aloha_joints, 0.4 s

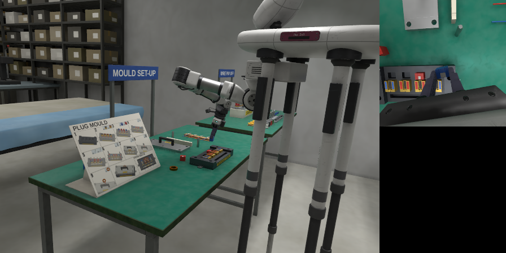R joints -34 104 107 139 106 77 49, 560 -141 107, 24 11 -96, 40 -92 0, 29. Torso joints 682. Base. Camera -378 1180 523, 63 -74 -22, -75 -66 6
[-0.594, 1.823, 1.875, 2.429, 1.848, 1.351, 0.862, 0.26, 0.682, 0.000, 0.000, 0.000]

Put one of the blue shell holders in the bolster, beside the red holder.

[-0.590, 1.822, 1.876, 2.427, 1.848, 1.352, 0.862, 0.00, 0.682, -0.011, 0.046, -0.002]
